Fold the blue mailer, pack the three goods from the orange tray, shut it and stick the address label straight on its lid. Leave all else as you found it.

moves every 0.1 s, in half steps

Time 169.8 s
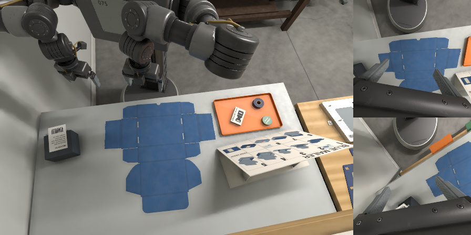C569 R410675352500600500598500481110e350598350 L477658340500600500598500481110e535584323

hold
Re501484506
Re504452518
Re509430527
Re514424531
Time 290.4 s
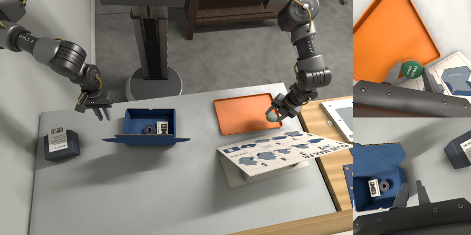C569 R434683314507593463400506496022e372602353 L627706333489598486578500437051e610611394

L417410493500510500500
L381450486502512501500
L361482483502512501500
L355494484502512501500
L356498487500510500500e479500466
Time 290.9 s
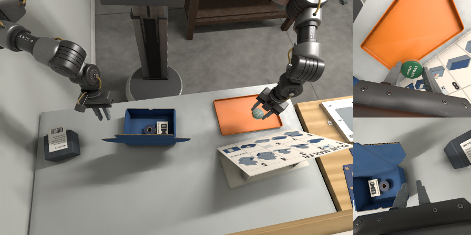C569 R434683314507593463400506496022e372602353 L599694330488599488572500430051e612604395

L357498485500510500500e467498454
L357498485500510500500
L355500484500510503500
L360502485500510503500
L360500485500510500500
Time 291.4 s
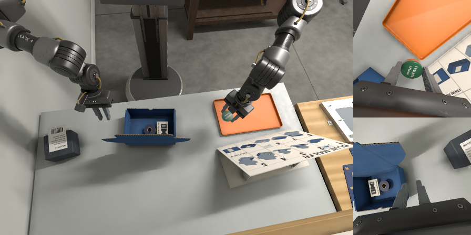C569 R434683315507593463400506496022e372602353 L564694325487598489565500424051e602605383

L359498486500510500500e429504435
L354498486500510500500e417500431
L355498484500510500500
L358500484500510500500
L357500485499510502500
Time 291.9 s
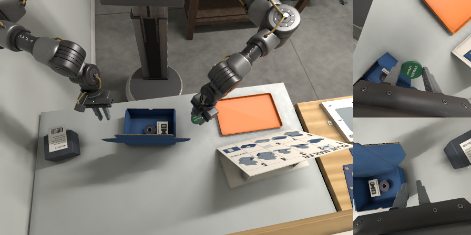C569 R434683315508593463400506496022e372602353 L528694321486599490559500419051e581607366

L359500486499510502500
L359498486500508500500e382504454
L360498485500508500500e377498460
L358498484500510500500e372496469
L360500485499510502500
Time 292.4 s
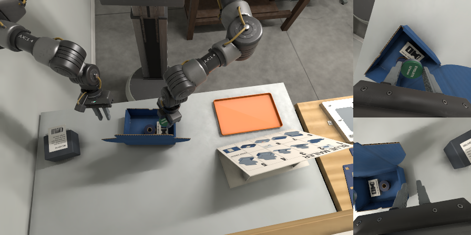C569 R434683315507593463400506496022e372603353 L493694317485599491552500415051e551608355

L359500486499510502500
L363510487500510500500
L390546488500508500500
L425588492
L464614495497502500500
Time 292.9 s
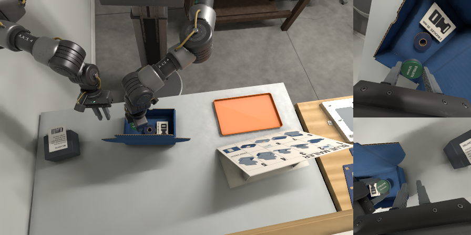C569 R434683315508593463400507496022e372602353 L463702314485599493546501411051e518614355

L490616497
L504594498
L506566499498498499514
L504532501498498499510
L502512501
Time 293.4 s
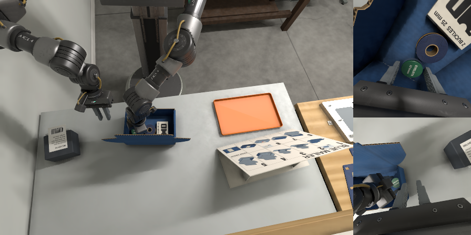C569 R434683315507593463400506496022e372602353 L461723314485599492546500411065e509628361

hold
hold
hold
hold
hold
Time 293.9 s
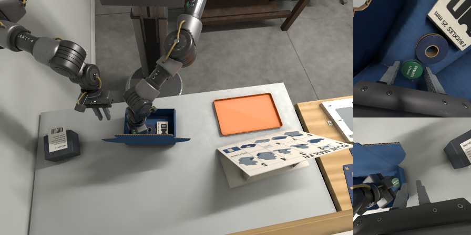C569 R434683315507593463400506496022e372603353 L461723314485598492546500411061e509628361

L501448506500504500500e530460481
L500398510498510499496e550426468
L502378517494532498500e555412465
L504392528489556494497e546416473
L514396531488572493500
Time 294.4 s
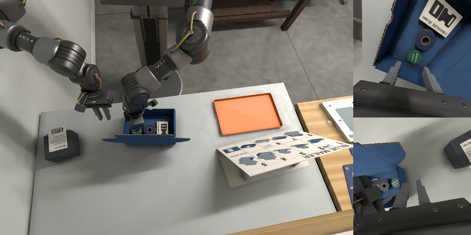C569 R434683315507593463400506496022e372602353 L462703317485598491527495404054e519613355

L524396531487576490497
L544412524487576490500
L562432515489574491497
L582448505488574493500
L596454501488574493497e593438507
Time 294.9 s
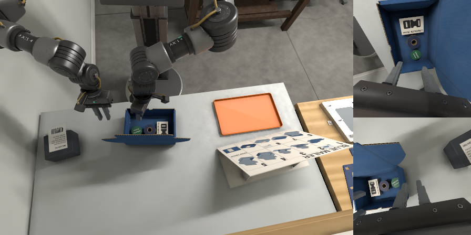C569 R434683315508593463400507496022e372602353 L473683322486598488464484408048e536594353

L607456499486576492500
L608454501487574490497
L608456501487574490500
R501498498500496500505 L605456498489574491497
R501490486503474500500 L602460496488574493500
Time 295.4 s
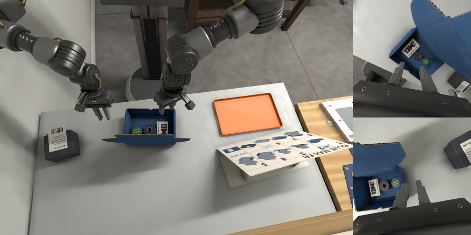C569 R434683315508593463400506495022e372602353 L500672322485598487415480451039e560580358

R502482474504450501504 L595462492486574492500
R500476467503434502500 L577472486488574493500e557464531
R500476467503430502500 L557480479488574496500
R497476468504430501500 L542488472488574499500
R500478467506430502504 L530494468492574501503
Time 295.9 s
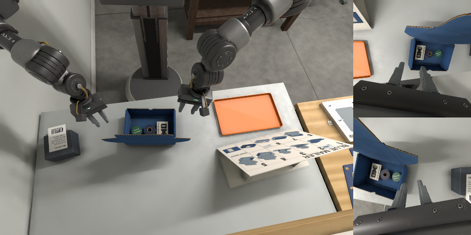C569 R434677307523594475416506447026e368599355 L518665318480597487403482514039e574573365

R502478468506428502500 L523498464492576501500
R501476470503428502507 L517502462492576501500
R498478473503430502500 L512504461492576501495
R497480475505430504500 L508504461492576504500e466512481
R497484478505432504500 L507504462492574504500e463520479
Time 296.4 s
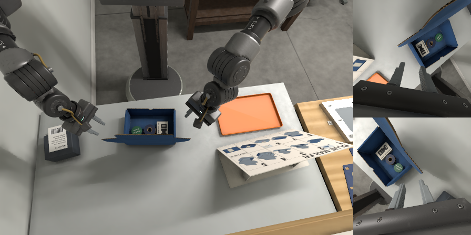C569 R434672300530595496462508408033e378592351 L522666308473596496432483571037e570574363

R498488476506432502503 L510508465490574503500e453522476
R497496465504446501500 L509508469492572501500e447522477
R496500449502460501500e639512487 L506506472492570501500e442526477
R498498458499476502500e609518493 L506516459493558502500e424540474
L509526443496546502500
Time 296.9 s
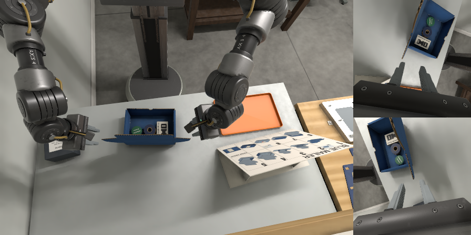C569 R434671291527596511503511401036e406591348 L524668300471596507484488598037e556581357

L506522454497528500500
L498506476
hold
hold
R504498501
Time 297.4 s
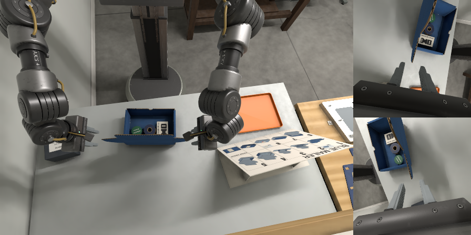C569 R433670291527596511503510401036e407591348 L525670294472596510497489599037e545587354

hold
hold
hold
hold
R499498502
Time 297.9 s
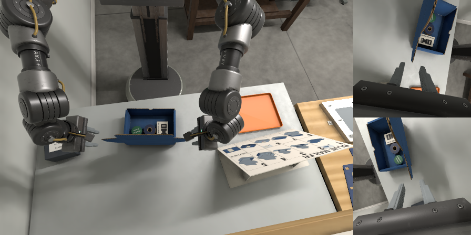C569 R433671290527596511503510401036e407591348 L525670293472596509496489599037e545587354

hold
L500500500
hold
hold
hold
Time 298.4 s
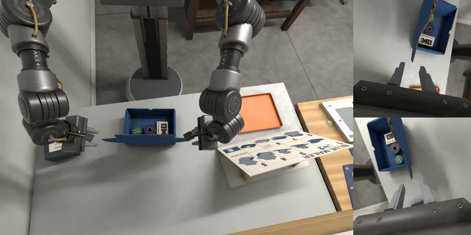C569 R433670290527596511503510401036e407591348 L525670293472596509496489599037e545587354

R508520503500500500493 L493520502500502500493
R514540508500500500486 L489542504500502500485
R517554508 L484556505
R515550507 L485552503
R511534506502500501500 L489532504
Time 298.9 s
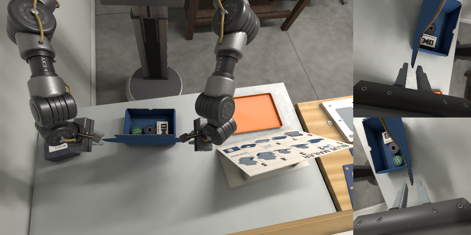C569 R436680292527596511503510401022e408597348 L522680294472596510497489599022e544593353

L496512502
hold
R500498500498500499478 L500498503500500500478
hold
L498500499
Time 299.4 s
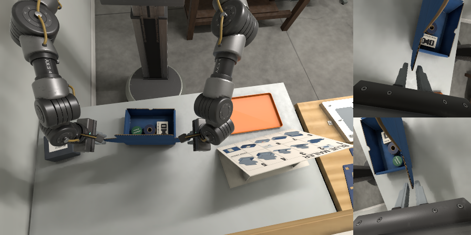C569 R437681292527596511503510401008e408598348 L522681295472596510497489599016e544594353

hold
hold
hold
R500500503500504500500 L500500503500498500500
R500500510502516501500 L500500510500484500500e525498504
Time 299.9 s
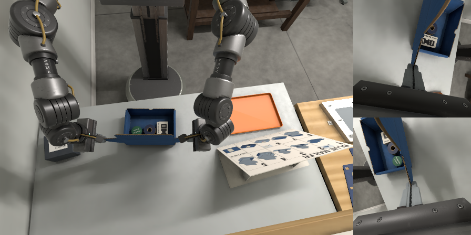C569 R437681292527596510501511401002e408598348 L522681295472596509496489599002e544594353

R501500518500528503500 L498500519500470497500e549494508
R502500524499536504500 L497500523500464497500e565496510
R503498525498538503500 L496500525500462497500e567494514
R506498522499538502500 L494500524500462497500e563496513
R507498521499540502500 L493500522500462497500
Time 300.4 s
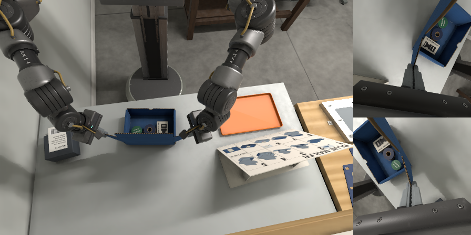C569 R437681298525597501471508405002e391597349 L521681300475597499465492593002e558592356

R508498522499540502500 L491500521498462499500
R510498523499540502500 L488500521498460499500
R511498521497538500500 L488498521498460499500
R512498520497538500500 L487500520498462499500
R514500521494536501500 L486502522496464499500
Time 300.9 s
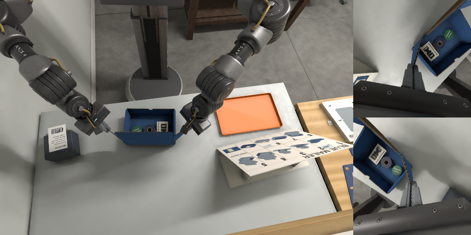C569 R439680303521597490440505420002e382599350 L518680305479597489436495577002e567593359

R516502525490536500500 L486502525490464500500
R516504528488536499500 L485504529487464500500
R516504528488536499500 L484504528489464501500
R516506525487536497500 L482506524489464501500
R517506523488536496500 L481506521488464503500
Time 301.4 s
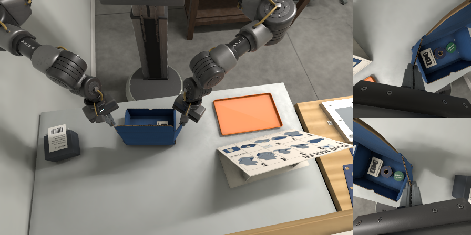C569 R443682310515595472416497446002e379603351 L514682312487595471413503550002e573596361

R518508522488536496500 L481508521488464503500
R518508522488536496500 L481508521489464504500
R520508523488534496500 L480510520489464504500
R520508520488534496500e532496492 L481510518488466506500
R519510518488536493500e540484491 L479510517488466506500e470498489
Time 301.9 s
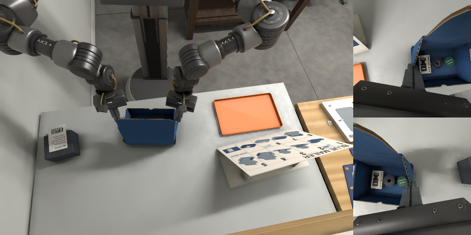C569 R447683314508591460404496471002e383605350 L510683316494591459403504523002e570599360

R521510516488536493500e547476488 L478510516488466506500
R522508514488534493500e551482489 L479510514488464506500
R519510515486532492500e555486495 L479510514487466507500
R514516518479524494500e556490496 L485518516478476506500
R508526522472514496500e558496494 L491526521470488502500
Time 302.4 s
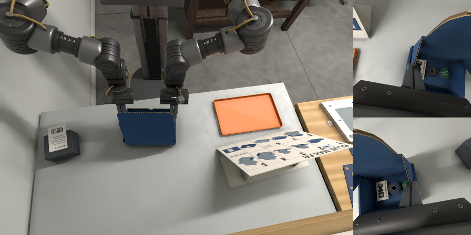C569 R452687318501584446400500498002e396600348 L505687319502584445400500496002e560601357

R503530522466504499500e563506501 L497532523464496500500
R500532523463502499500e576516500 L499532524463498499500e455538490
R497536523462500501500e593528504 L500536523463500499500e436536491
R498534519464500500500e604540513 L499534517464500497500e419542490
R500522510477498500500e574532512 L500522510477502497500e441530497
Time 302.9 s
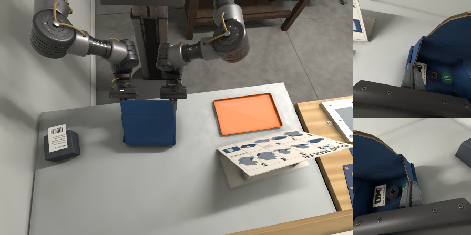C569 R452694323502563423400501499002e416605349 L505694325503563422400498495002e548611355

R502510504490500500500 L499510504
L500502500498500499500
hold
L500500500
hold
R500500500500498500515
R500500500500498500509
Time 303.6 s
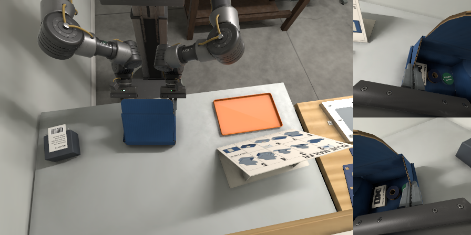C569 R452695323502562421400501499002e420607350 L505695325503561421400499496002e544613354

hold
hold
R497482520508496496500e495464496
R491454554521490489500e471416492
R478434567528500481506e465386496
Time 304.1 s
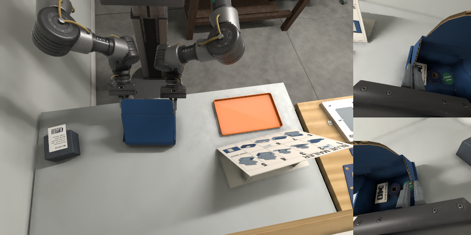C569 R451691328506566425400505496011e418600349 L505695325503562421400499496002e544613354

R461438553530528475500e470388502
R449446529531552473512
R449448514530564475500
R458446502530566475506
R475450493530566475500
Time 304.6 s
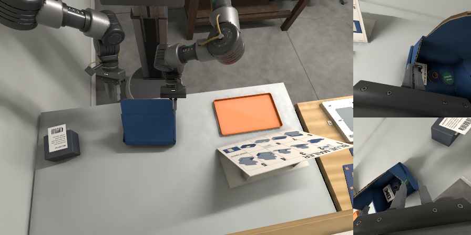C569 R441677335497582442410523537029e407578350 L505695325503562421400499496002e544613354

R496452479529566472506
R513454467528566474500e463460512
R525454458528564474506
R530454455528564474500
R534454453528564474506
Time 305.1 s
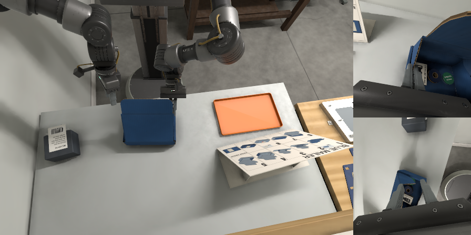C569 R444665327492594468452524584041e398569352 L505695325503562421400499496002e544613354

R534458456528564474500
R548464461524558476503
R568476464520546480500
R595498475513530487500
R621526488e618530498
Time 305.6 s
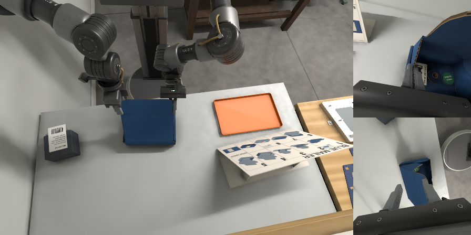C569 R458658318500599490496510599050e406572352 L505695325503562421400499496002e544613354

R607544509
R561546529
R515546539
R496552538
R493560525
